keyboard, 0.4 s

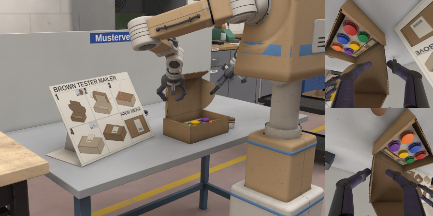R 236 376 1780, -60 79 9, -15 0 -99, 34, tips 0 -27 146, 0 24 147. L 44 376 1608, -2 79 61, -100 0 -4, 35, tips 0 27 145, 0 -24 146. Base. Camera 548, 0 25 97, 100 -2 0

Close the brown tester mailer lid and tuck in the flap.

R> d14 r2 w12 q15 l2 z2 thumb 0 6 0 L> a13 r1 s13 k2 e15 z2 thumb 0 -6 1 index 0 1 1
